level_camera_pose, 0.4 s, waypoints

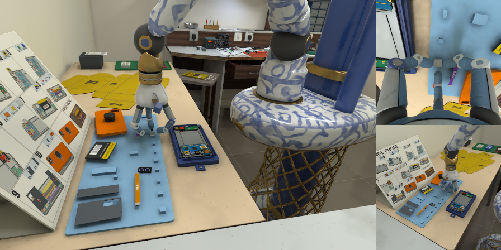R -87 338 583, 0 100 1, -98 0 20, 25, tips 0 -20 133, 18 10 133, -18 10 133. Base. Camera 360, 2 47 88, 100 -5 0
R478585396500600501402500520025t500500500i500500500m500500500 B500500500

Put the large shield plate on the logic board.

R478587396499600500402499520024i499500500m501500500
